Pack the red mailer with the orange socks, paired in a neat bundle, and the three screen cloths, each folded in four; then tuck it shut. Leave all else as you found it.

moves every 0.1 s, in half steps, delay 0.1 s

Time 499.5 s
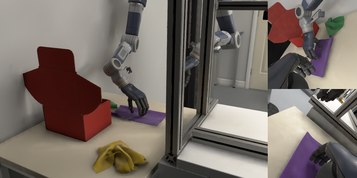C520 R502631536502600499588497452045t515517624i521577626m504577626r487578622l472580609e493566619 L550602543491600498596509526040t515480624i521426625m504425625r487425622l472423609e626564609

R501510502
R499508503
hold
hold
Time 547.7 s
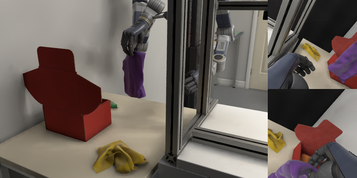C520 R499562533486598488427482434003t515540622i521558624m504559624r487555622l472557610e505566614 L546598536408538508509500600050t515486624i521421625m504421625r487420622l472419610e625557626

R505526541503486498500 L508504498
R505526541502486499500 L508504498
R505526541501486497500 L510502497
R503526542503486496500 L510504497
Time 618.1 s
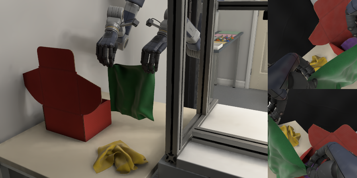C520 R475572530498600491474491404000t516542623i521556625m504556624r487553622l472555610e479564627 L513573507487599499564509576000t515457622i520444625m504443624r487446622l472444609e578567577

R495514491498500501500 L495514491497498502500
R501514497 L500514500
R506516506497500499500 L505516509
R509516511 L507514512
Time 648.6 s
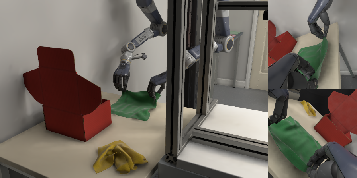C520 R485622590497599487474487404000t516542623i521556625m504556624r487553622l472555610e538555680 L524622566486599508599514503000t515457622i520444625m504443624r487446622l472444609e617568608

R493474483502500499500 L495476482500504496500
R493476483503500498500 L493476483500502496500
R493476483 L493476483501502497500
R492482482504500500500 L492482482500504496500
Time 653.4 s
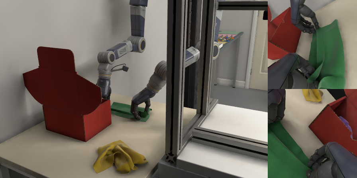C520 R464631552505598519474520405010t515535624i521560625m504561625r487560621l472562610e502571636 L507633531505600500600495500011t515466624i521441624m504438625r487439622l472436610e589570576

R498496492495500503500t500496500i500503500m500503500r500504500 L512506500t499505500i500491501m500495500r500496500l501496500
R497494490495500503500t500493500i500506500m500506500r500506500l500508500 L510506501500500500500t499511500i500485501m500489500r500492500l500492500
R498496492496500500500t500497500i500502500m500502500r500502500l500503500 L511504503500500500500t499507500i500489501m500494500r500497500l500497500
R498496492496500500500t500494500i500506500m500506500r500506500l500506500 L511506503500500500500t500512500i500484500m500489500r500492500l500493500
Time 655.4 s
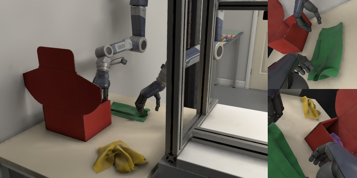C520 R464621548500600503493503400038t514520624i521573626m504573625r487574622l473576610e504571638 L515625531500600500599500513057t515488624i521417625m504416625r487416622l472415610e596571585

R519490517499470498500 L519482505500482500500t500494500i500504500m500503500r500503500l500503500
R519490517500470500500 L519484505500482500500t500499500i500501500m500501500
R518490515498470501500t501499500 L519484505500482500500t500495500i500503500m500502500r500503500l500502500
R519490517497468499500 L518482504500482500500t500499500i500501500m500501500
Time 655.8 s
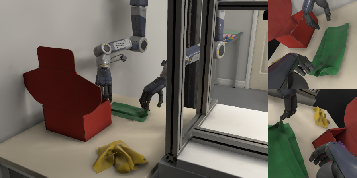C520 R468619552500600502515502401038t514520624i521574626m504574625r487574622l473576610e504572639 L519622532499600500596501527050t515485624i521420625m504419625r487419622l472418610e600572589

R517490518499470498500 L519482505500482500500t500495500i500503500m500502500r500503500l500502500
R517490518499470498500 L521484504499482498500t499500500i500501500m500501500
R518490515497472499500 L518484504499484498500t500495500i500503500m500502500
R510494510498482501500 L511490503500490500500t500502500i501501500m500503500
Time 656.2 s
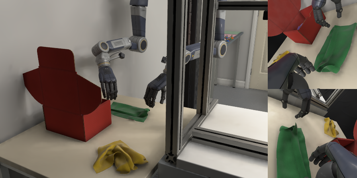C520 R471617555500600500537500407039t515520624i521574626m504574625r487574622l473576610e504571639 L523618532500600500592500540045t515482624i520422625m504420625r487422622l472420610e603572594

R505498504 L504496503t500502500
hold
hold
L489502501500490500500t500499500r500502500l500502500
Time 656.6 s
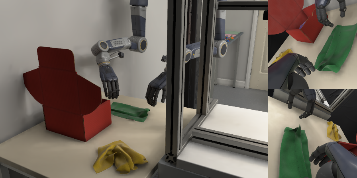C520 R472617556500600500542500409039t515520624i521574626m504574625r487574622l473576610e504571639 L524617532500600500591500543045t515483624i521423625m504423625r487422622l472420610e604571595

L477506499500478500500t500495500i500503500m500501500r500504500l500504500
L472508500500474500500t500497500m500503500r500503500l500501500
L471508498500474500500t500497500m500501500r500503500l500503500
L472508500500472500500i500503500m500503500
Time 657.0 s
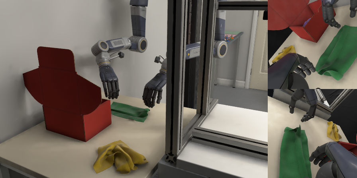C520 R472617556500600500542500409039t515520624i521574626m504574625r487574622l473576610e504571639 L519619532500600500583500556039t515480624i521426625m504425625r487426622l472423610e604572593

L470506501498472501500t500497500i500502500m500501500r500503500l500504500
L472506500498474501500t500493499i499504500m500502500
L474508499500476500500t500499500i500501500m500501500r500502500l500502500
L484512500500484500500t500496499i500503500m500502500
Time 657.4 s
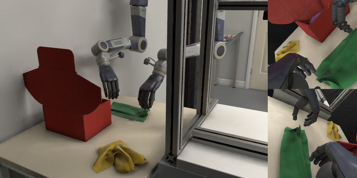C520 R472617556500600500542500409039t515520624i521574626m504574625r487574622l473576610e504571639 L512620532499600500570501571032t515475624i521429625m504427625r487429622l472426610e600572589

L494516501t500501500i500501500m500503500
L501520502t500498500i500502500m500501500
L503520501t500501501i500501500m500502500l500501500
L503520501i500501500
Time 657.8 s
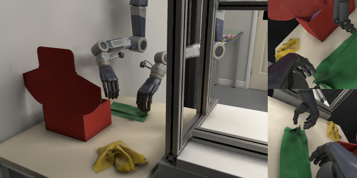C520 R472617556500600500542500409039t515520624i521574626m504574625r487574622l473576610e504571639 L511624531500600500567500575029t515475624i521431625m504429625r487429622l472427610e599572587

L500518500m499500500r500501500
L500518500m500501500
L500516500i500499500
L501510502
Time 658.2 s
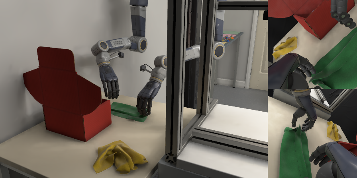C520 R472617556500600500542500409039t515520624i521574626m504574625r487574622l473576610e504571639 L511629531500600500567500575029t515476625i521431625m504430625r487430622l472428610e598572587

L501502502
L501500502
Lt500497500i500503500m500503500r500503500l501503500
Lt500494499i500502500m500501500r500506500l501506500
Lt500498500i500503500m500502500r500502500l500503500
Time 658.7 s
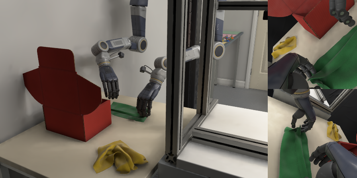C520 R472617556500600500542500409039t515520624i521574626m504574625r487574622l473576610e504571639 L510630531500600500567500574027t515474625i521432625m504432625r487432622l472429610e598572587

hold
Lt500498500i500504500m500504500r500502500l500502500
Lt500496499i500502500m500501500r500505500l500505500
Lt501492498i500503499m500501499r500505500
Lt500499500i500501500m500501500r500504500l500504500
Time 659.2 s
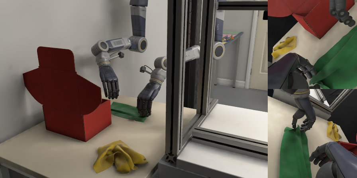C520 R472617556500600500542500409039t515520624i521574626m504574625r487574622l473576610e504571639 L510630531499600500567500574020t515470624i521436625m504435625r487436622l472434610e598572587

Lt500497499i500503499r500503500
Lt500497499m500502500
Lt500496499i500503500l500502500
Lr500501500
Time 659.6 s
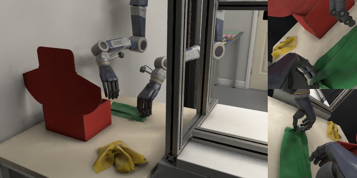C520 R472617556500600500542500409039t515520624i521574626m504574625r487574622l473576610e504571639 L510630531499600500567500574013t516466623i521438624m504436625r487440622l472438610e598572587

Li500501500m500501500
Lt500498500i500501500m500502500r500502500
Li500501500l500501500
Li500502500
Lt500498500m500501500r500501500l500502500
Lm500501500r500501500
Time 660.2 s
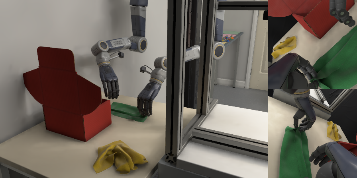C520 R472617556500600500542500409039t515520624i521574626m504574625r487574622l473576610e504571639 L510630531499600500567500574006t516462623i521442625m504439625r487443622l472441610e598572587

Li500501500m500502500r500502500
Lt500499500i500502500l500501500
Lt500499500l500501500
Lt500498500m500501500r500501500l500502500
Li500501500m500501500r500501500
Li500502500m500502500r500502500
Lt500498499i500502499l501501500
Lm500502500r500502500l501502500
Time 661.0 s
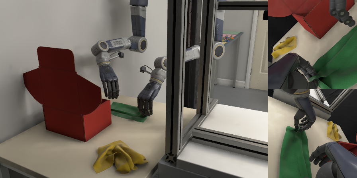C520 R472617556500600500542500409039t515520624i521574626m504574625r487574622l473576610e504571639 L510630531499600500567500574001t516460623i521444625m504443625r487446622l472444610e598572587

Lt500497499i500502499
hold
L503498501
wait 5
L498498497502500499500
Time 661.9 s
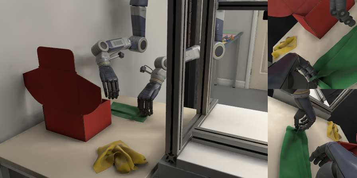C520 R472617556500600500542500409039t515520624i521574626m504574625r487574622l473576610e504571639 L511630531499600500567500575001t516459623i521444625m504444625r487448622l473446610e598572587

L497498490504500495500
L497496486504500495500
L495496487504500495500
L495496487504500495500
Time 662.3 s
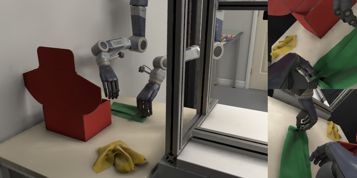C520 R472617556500600500542500409039t515520624i521574626m504574625r487574622l473576610e504571639 L510629529502600503567497574000t516459623i521444625m504444625r487448622l473446610e596571585

L497498486505500497500
L495502487507500496500
L497508486508500493500
L494508485507500492500
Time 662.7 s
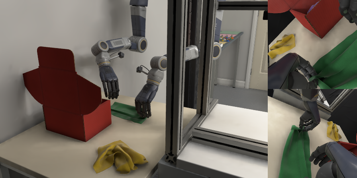C520 R472617556500600500542500409039t515520624i521574626m504574625r487574622l473576610e504571639 L508630526506600507567491574000t516459623i521444625m504444625r487448622l473446610e592571581

L494508485508500491500
L495508487509500492500
L497508486508500493500
L499506494504500495500
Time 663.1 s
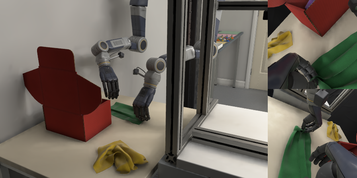C520 R472617556500600500542500409039t515520624i521574626m504574625r487574622l473576610e504571639 L507632523512598514566482573000t516459623i521444625m504444625r487448622l473446610e586569576

hold
L501498502
hold
R501498502502502499500t500499500i500501500m500501500r500501500l500501500 L503496501
R507492508502512495500 L503482501497500504500
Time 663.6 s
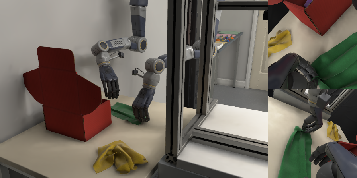C520 R472617556500600500542500409039t515520624i521574626m504574625r487574622l473576610e504571639 L507632522514598515565480573000t516459623i521444625m504444625r487448622l473446610e585568574

R512484514500524491500l500501500 L504466503496502505500
R514482517501528490500 L505456504494502506500
R513482518501528490500t500499500i500501500m500501500r500501500l500501500 L505456504492502507500
R513482518500528488500 L505458504492502507500
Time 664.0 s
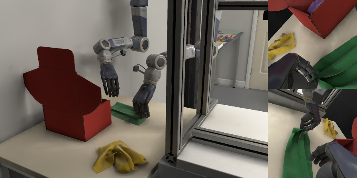C520 R474614558505600500529499404041t515519624i521575626m504575626r487575622l473577610e507572642 L507626522511599512567484573000t516459623i521444625m504444625r487448622l473446610e587569576

R513482518500528488500 L504458503494504506500
R514482517501528490500 L503456501494504506500
R514482517501528490500t500499500i499501500m500501500r500501500l500501500 L504456503494502506500
R514482517501528490500 L504456503492502507500
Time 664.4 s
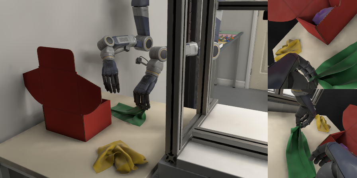C520 R477610562514599499507498400042t515518624i522576626m504576626r487576622l473578610e513572647 L508617523506600507569491572000t516459623i521444625m504444625r487448622l473446610e590570578

R514482517501528490500t500499500i500501500l500501500 L504458503492502507500
R514484517502528487500 L505458504494502506500
R514484517500526488500 L504456503494502506500
R510488513494524485500 L503454501494502506500
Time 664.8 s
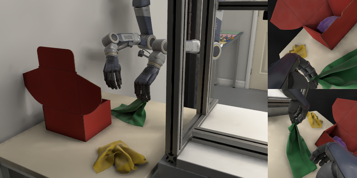C520 R480607565522598496486499401044t515517624i521576626m504577626r487577622l473579610e518571652 L508608523501600501570498571000t516459623i521444625m504444625r487448622l473446610e592571581

R508490507489520481500t500499500i500501500m500501500r500501500l500501500 L500454500496502505500
R507492505488518479500 L500452500497502504500
R506492506486518480500 L497452499496502505500
R507494508485518478500 L499452498496504505500
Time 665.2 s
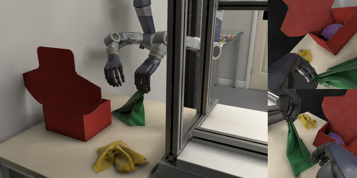C520 R482604567533593486470496405045t515517624i521577626m504577626r487578622l473579610e523569655 L508598523498600498571503570000t516459623i521444625m504444625r487448622l473446610e592571580

R508494507485518478500t500499500 L500450500496504505500
R508494507485518478500 L500450500497502506500
R508494507486518480500e529492502 L498452501496502505500
R508494507486518480500 L499452498496502505500
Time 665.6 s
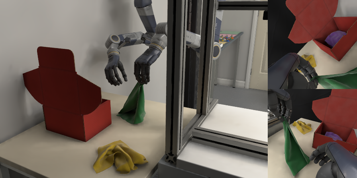C520 R484603567545585471456492411046t515516624i521577626m504578626r487578622l473580610e528568658 L507587522494600495572508568000t516459623i521444625m504444625r487448622l473446610e591570579

R509492504484518479500i500501500m500501500r500501500l500501500 L499452498496502505500
R509494504484518479500 L499450498496502505500
R508496507485518478500 L498450501496502505500
R508494507486518480500 L500452500496502505500
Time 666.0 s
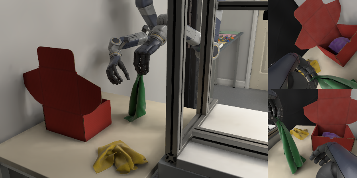C520 R486601567552573455443491419047t515516624i521578626m504578626r487578622l473580610e535565659 L507577521490599491573513567000t516459623i521444625m504444625r487448622l473446610e589570577

R510494506486518480500t500499500r500501500l500501500 L500452500496502505500
R510494506485518478500 L500452500496502505500
R510494506485518478500 L500450500496504505500
R510494506485518478500e520486512 L500452500496504505500
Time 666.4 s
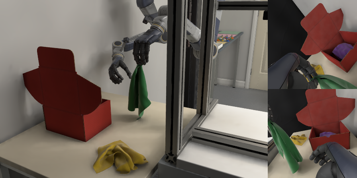C520 R488599568555559441431493428048t515515624i521578626m504578626r487579622l472581610e541563660 L506566521486598488573518565000t516459623i521444625m504444625r487448622l473446610e586569574

R512496505485518478500t500499500i500501500m500501500e515486522 L499452498496502505500
R512496505486518480500e512486525 L499452498496502505500
R510496506487516482500e509488525 L498454501496502505500
R507498505491510489500e506492515 L501470502
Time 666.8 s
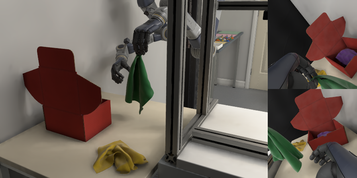C520 R490598568554543428421498439049t515515624i521579626m504579626r487579622l472581610e544560664 L506556520483597485574523563000t516459623i521444625m504444625r487448622l473446610e582567570

R504498503497504495500
hold
hold
L501500502
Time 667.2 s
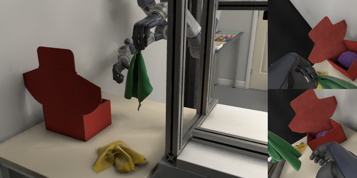C520 R491597569553537424418501443050t515514624i521579626m504579626r487579622l472581610e545559666 L506552520481597484574524563000t516459623i521444625m504444625r487448622l473446610e581566568

hold
hold
R504498503
hold
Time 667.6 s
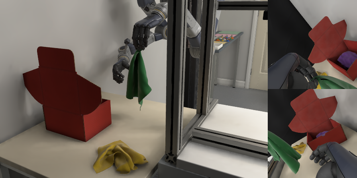C520 R491597569553537424418501443050t515514624i521579626m504579626r487579622l472581610e545559666 L506552520482597485574524563000t516459623i521444625m504444625r487448622l473446610e581566568

hold
hold
hold
hold
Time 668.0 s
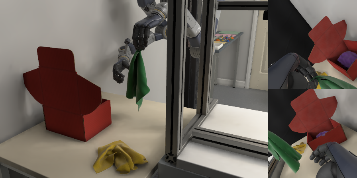C520 R491597569553537424418501443050t515514624i521579626m504579626r487579622l472581610e545558666 L506552520482597485574524563000t516459623i521444625m504444625r487448622l473446610e581566568

L501498502
hold
hold
hold
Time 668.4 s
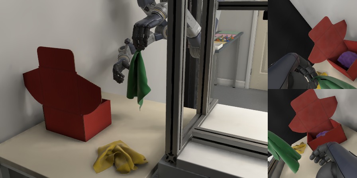C520 R491597569553537424418501443050t515514624i521579626m504579626r487579622l472581610e545558666 L506552520482597485574524563000t516459623i521444625m504444625r487448622l473446610e581566568

hold
hold
hold
hold
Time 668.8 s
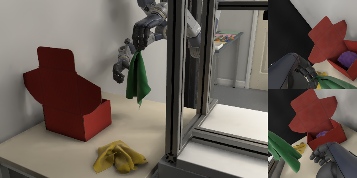C520 R491597569553537424418501443050t515514624i521579626m504579626r487579622l472581610e545558666 L506552520482597485574524563000t516459623i521444625m504444625r487448622l473446610e581566568

hold
hold
hold
hold
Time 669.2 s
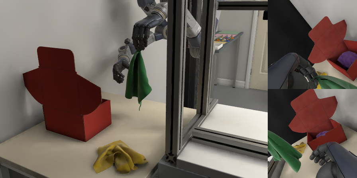C520 R491597569553537424418501443050t515514624i521579626m504579626r487579622l472581610e545558666 L506552520482597485574524563000t516459623i521444625m504444625r487448622l473446610e581566568

hold
hold
hold
hold
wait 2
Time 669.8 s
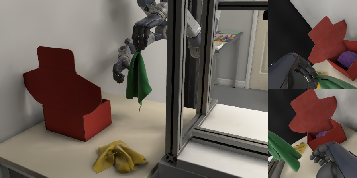C520 R491597569553537424418501443050t515514624i521579626m504579626r487579622l472581610e545558666 L506552520482597485574524563000t516459623i521444625m504444625r487448622l473446610e581566568

hold
hold
hold
hold
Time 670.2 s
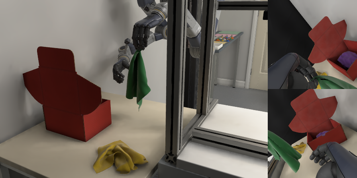C520 R491597569553537424418501443050t515514624i521579626m504579626r487579622l472581610e545558666 L506552520482597485574524563000t516459623i521444625m504444625r487448622l473446610e581566568

hold
hold
hold
hold
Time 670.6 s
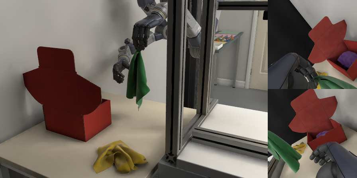C520 R491597569553537424418501443050t515514624i521579626m504579626r487579622l472581610e545558666 L506552520482597485574524563000t516459623i521444625m504444625r487448622l473446610e581566568

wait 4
R504508495495504498500 L501492502497500504500
R508516491491508496500e497502502 L501484502
R511520487491508496500 L503480501497500504500
R511522487491508496500t500502500i500499500m500499500r500499500 L502480499496500505500
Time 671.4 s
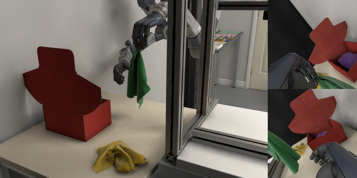C520 R492599567552534421416500445050t515514624i521579626m504579626r487579622l472581610e545558666 L505551520480597484574526562000t516459623i521444625m504444625r487448622l473446610e580566568

R509520488490508494500t500501500 L502482499496500505500
R510520490491508496500t500502500l500499499e497502495 L501482502496500505500
R510520490491510496500t500501500e495502498 L501480502
R510518490493508495500e495504496 L501482502497500504500
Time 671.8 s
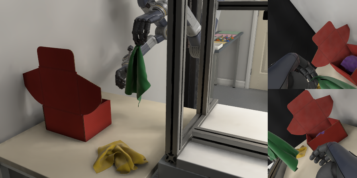C520 R493603564548527416413499450048t515515624i521578626m504578626r487579622l473581609e545559664 L505547520477595481573530561000t516459623i521444625m504444625r487448622l473446610e580566568

R506512494495506496500e492504502 L501488502
Re486504515
Re483502519
R502502499498502501500i500499500m500499500 L501496502498500501500
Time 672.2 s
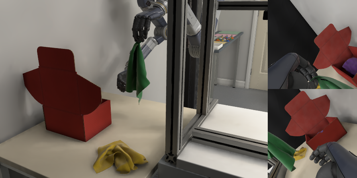C520 R495606562545522413411500454047t515516624i521578626m504578626r487579622l472580609e544560665 L505544520475595480572532561000t516459623i521444625m504444625r487448622l473446610e579565567

R506512494495504498500e496504493 L501490502497500502500
R510520490491506496500 L503484501497500504500
R511520487490508494500 L502480499496500505500
R511520487490510494500t500501500m500499500r500499500l500499500 L502480499496500505500
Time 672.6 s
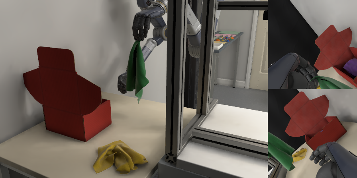C520 R496608561543518411410499456046t515516624i521577626m504578626r487579622l472580609e542561665 L505542520474594478572534561000t516459623i521444625m504444625r487448622l473446610e579565567

R511520487491510496500e498506480 L501480502497500504500
R508516491494506497500 L501484502497500504500
R505508497496502497500
hold
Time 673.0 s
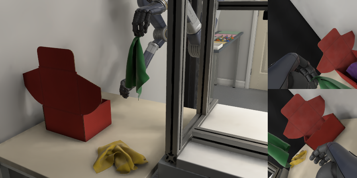C520 R497612558538511408407500462045t515517624i521577626m504577626r487578622l472579609e542562660 L505538519471593476571538560000t516459623i521444625m504444625r487448622l473446610e578564566

hold
hold
hold
hold
